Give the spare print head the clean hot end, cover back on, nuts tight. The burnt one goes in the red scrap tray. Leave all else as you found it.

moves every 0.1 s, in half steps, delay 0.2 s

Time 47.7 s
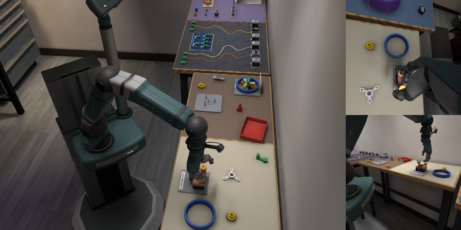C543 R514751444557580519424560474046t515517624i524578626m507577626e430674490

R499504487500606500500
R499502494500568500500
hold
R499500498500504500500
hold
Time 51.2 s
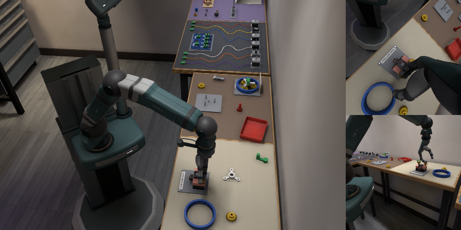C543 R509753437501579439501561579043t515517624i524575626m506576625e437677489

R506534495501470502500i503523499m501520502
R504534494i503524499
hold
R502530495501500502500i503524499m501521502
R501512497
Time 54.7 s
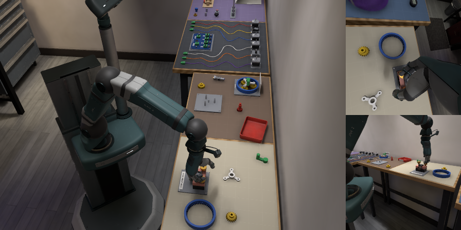C543 R512754446542580543445560443041t515517624i523573624m506573624e431675489

R493514508500374500500i501508501m501508502
R492514506500374500500i501509501
R491514504500376500500i501509501m501509502
R489514501500376500500i502510501m501510502
R490514498501376502500i502511501m501511502
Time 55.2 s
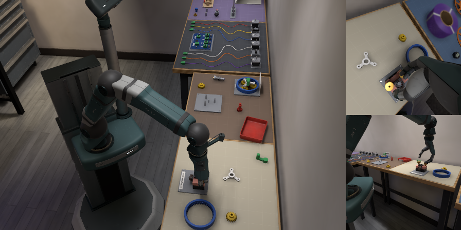C543 R507754447480580556528560425042t515517624i523574625m506574624e434677486

R491514495501376502500
R492514493501374502500i502512501m501512502
R495514489502374504500i502513502m501513503
R497516488502376504500i503513502
R499516489502376504500i503514501m501513502
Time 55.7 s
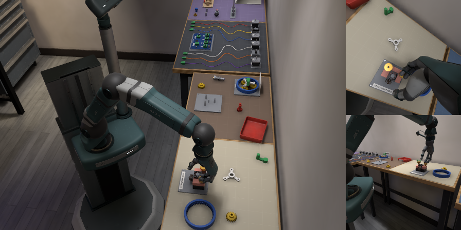C543 R504754443442581512579559482043t515517624i523574625m506574625e437679485

R501516488502374504500i503515501m501514502
R506516489502374504500i503515501
R507518490502376504500i503516501m500515502
R509518491502376504500
R510518493502376504500i503517500m500515502
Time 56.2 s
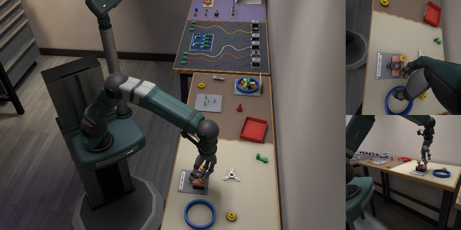C543 R506753438464580452551560562043t515517624i523574625m507575625e438679487

R512518497502374504500i503518500m500516502
R513518499502384504500
R508518498501424502500i503518500m500516502
R504518498501470502500m500516502
R502520499i504518500
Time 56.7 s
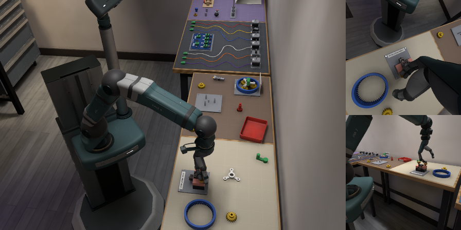C543 R511753437519579442477561576044t515517624i524576625m507576625e436677489

R500520500m500516502
R500518500i504518500
R498506501m499516502
R497494503501506502500i504519500
R494494505501548502500
R491500504500592500500i502512499m500509500
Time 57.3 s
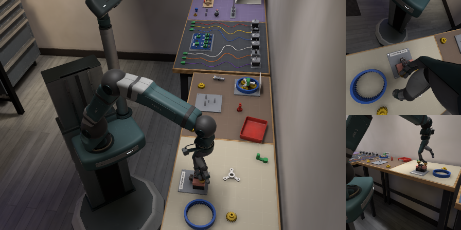C543 R511752437519580443475560576048t515517624i525580626m506580626e436677489

R491506500500616500500i500507499m500504500
R490506502500622500500i499504499m500501499
R491506504500622500500i499502500m500498500
R494506505500622500500i499500500m500496500
R494504505500622500500i499499500m500495500
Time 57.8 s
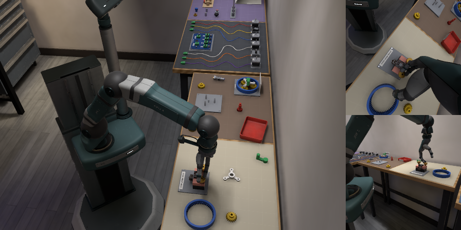C543 R506751439462580453550560562055t515517624i526586625m506587626e438679487

R494504507500622500500i498498500m500494499
R498502510500622500500i498497500m500494499
R500502509500622500500i498497500m500495499
R503500507499622498500i499496500
R504500509499622498500i500496500
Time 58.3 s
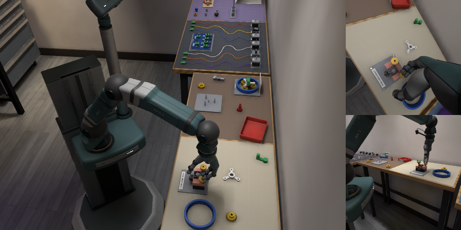C543 R504752443441580514577561482049t515517624i524582626m506579625e438679485

R507500510500620500500i501496500
R510500507500622500500
R511500504500622500500i500499500
R510500502500620500500
R511500499500620500500
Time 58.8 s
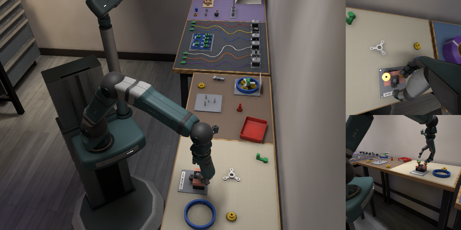C543 R508752447487580559518560422046t515517624i524577626m506578625e434677486

R512500497500622500500
R509500496500622500500
R508500494500622500500
R505500491500622500500
R504502489500614500500
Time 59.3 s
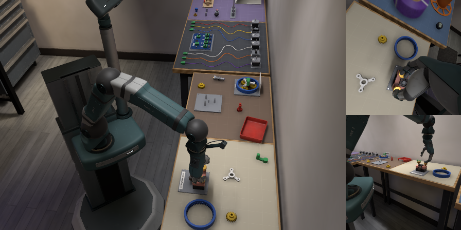C543 R513752446542580543444560443046t515517624i524577626m506578625e431674490

R504514494500572500500
R504524498500518500500
R502520504500456500500
R502516510500406500500
R501514513500382500500i501505501m501504502
